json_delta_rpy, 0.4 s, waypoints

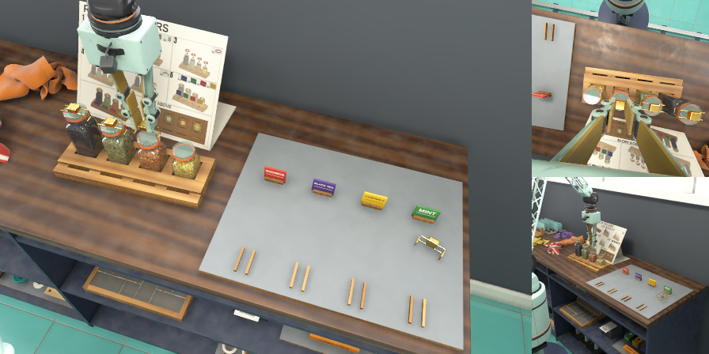R 623 83 1002, 0 0 -100, -4 100 0, 22. Base. Camera 50 -351 1656, 60 15 -78, 29 -96 4

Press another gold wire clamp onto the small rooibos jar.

{"arm": {"position": {"x": -0.4, "y": 0.4, "z": -3.9}, "rotation": {"roll": -0.1, "pitch": 0.0, "yaw": 0.0}, "grip": 0.07}}
